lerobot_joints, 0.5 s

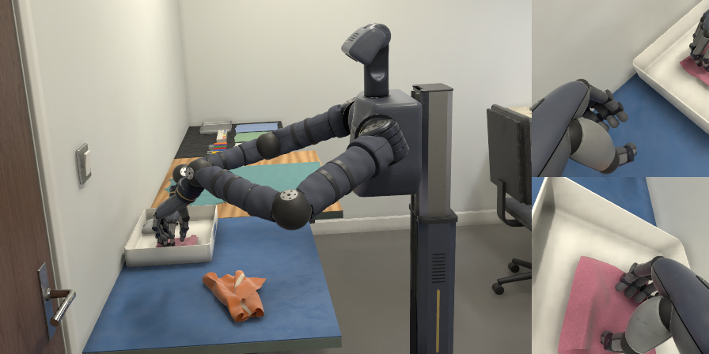R joints 69 19 -76 44 103 -56 -56, 681 -104 21, 0 1 -100, 37 93 1, 54, tips 14 13 124, 21 81 125, 4 81 125, -12 81 122, -28 84 109. L joints 66 39 -64 90 59 -64 36, 640 145 140, -4 -17 -98, -97 24 0, 28, tips 15 -25 124, 21 -69 125, 4 -69 125, -12 -69 122, -28 -71 109. Torso joints 682. Base. Camera 349 1844 748, 2 -97 -26, -100 0 -6
{"right_j1.pos": 69.2, "right_j2.pos": 19.2, "right_j3.pos": -76.5, "right_j4.pos": 44.1, "right_j5.pos": 102.7, "right_j6.pos": -55.6, "right_j7.pos": -56.4, "right_grip.pos": 56, "right_thumb_x.pos": 14.3, "right_thumb_y.pos": 12.6, "right_thumb_z.pos": 124.1, "right_index_x.pos": 21.3, "right_index_y.pos": 81.0, "right_index_z.pos": 125.1, "right_middle_x.pos": 4.0, "right_middle_y.pos": 81.4, "right_middle_z.pos": 125.1, "right_ring_x.pos": -12.3, "right_ring_y.pos": 81.4, "right_ring_z.pos": 121.9, "right_little_x.pos": -27.7, "right_little_y.pos": 83.6, "right_little_z.pos": 109.1, "left_j1.pos": 65.9, "left_j2.pos": 39.1, "left_j3.pos": -63.5, "left_j4.pos": 89.7, "left_j5.pos": 58.9, "left_j6.pos": -63.6, "left_j7.pos": 36.1, "left_grip.pos": 30, "left_thumb_x.pos": 15.0, "left_thumb_y.pos": -25.4, "left_thumb_z.pos": 124.3, "left_index_x.pos": 21.2, "left_index_y.pos": -68.8, "left_index_z.pos": 124.9, "left_middle_x.pos": 4.2, "left_middle_y.pos": -68.8, "left_middle_z.pos": 124.9, "left_ring_x.pos": -12.2, "left_ring_y.pos": -68.7, "left_ring_z.pos": 122.0, "left_little_x.pos": -27.7, "left_little_y.pos": -70.9, "left_little_z.pos": 108.9, "t1.pos": 681.8, "forward.pos": 0.0, "left.pos": 0.0, "turn_left.pos": 0.0}

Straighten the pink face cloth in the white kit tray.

{"right_j1.pos": 69.9, "right_j2.pos": 26.2, "right_j3.pos": -83.9, "right_j4.pos": 60.4, "right_j5.pos": 86.7, "right_j6.pos": -42.2, "right_j7.pos": -17.6, "right_grip.pos": 56, "right_thumb_x.pos": 15.9, "right_thumb_y.pos": 12.4, "right_thumb_z.pos": 124.5, "right_index_x.pos": 21.2, "right_index_y.pos": 81.1, "right_index_z.pos": 125.1, "right_middle_x.pos": 4.1, "right_middle_y.pos": 81.5, "right_middle_z.pos": 125.0, "right_ring_x.pos": -12.3, "right_ring_y.pos": 81.6, "right_ring_z.pos": 121.9, "right_little_x.pos": -27.7, "right_little_y.pos": 83.8, "right_little_z.pos": 109.0, "left_j1.pos": 65.9, "left_j2.pos": 39.0, "left_j3.pos": -63.6, "left_j4.pos": 89.5, "left_j5.pos": 58.9, "left_j6.pos": -63.6, "left_j7.pos": 36.0, "left_grip.pos": 30, "left_thumb_x.pos": 14.8, "left_thumb_y.pos": -24.8, "left_thumb_z.pos": 124.6, "left_index_x.pos": 21.2, "left_index_y.pos": -68.8, "left_index_z.pos": 124.8, "left_middle_x.pos": 4.2, "left_middle_y.pos": -69.4, "left_middle_z.pos": 124.6, "left_ring_x.pos": -12.1, "left_ring_y.pos": -68.5, "left_ring_z.pos": 122.0, "left_little_x.pos": -27.7, "left_little_y.pos": -70.9, "left_little_z.pos": 108.8, "t1.pos": 681.7, "forward.pos": 0.1, "left.pos": 0.0, "turn_left.pos": 0.0}
